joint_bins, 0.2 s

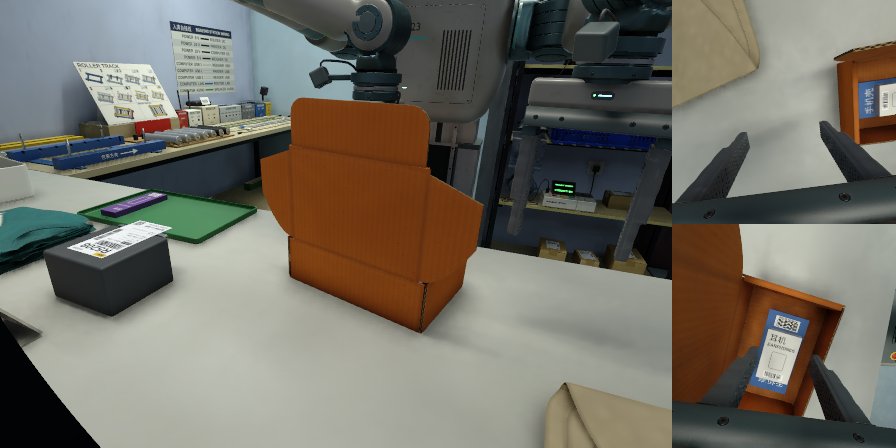R joints 102 14 -111 101 -83 69 -1, 561 1 113, 1 0 -100, -100 9 -1, 70. L joints 102 43 -107 100 97 -79 42, 623 258 146, 0 0 -100, -23 -97 0, 96. Torso joints 695. Base. Camera 1093 171 311, -86 -36 -37, -40 92 2

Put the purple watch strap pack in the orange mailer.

133 152 123 152 123 128 92 139 128 128 128 128 128 128 128 192 128 128 128 128
